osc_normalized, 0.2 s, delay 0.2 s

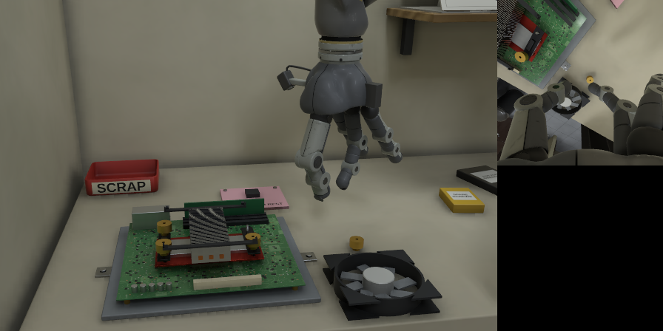R 475 37 120, 0 -1 -100, -21 -98 1, 30, tips 0 -28 176, 30 122 159, 0 26 178, -30 125 157. Base. Camera 202 707 398, 50 -80 -34, -85 -53 0

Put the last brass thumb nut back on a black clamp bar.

[-0.043, -0.031, -0.144, 0.002, 0.002, -0.069, 0.61, 0.000, 0.000, 0.000, 0.000, 0.000, 0.000, 0.000, 0.000, 0.000, 0.000, 0.000, 0.000, 0.000, 0.000, 0.000]
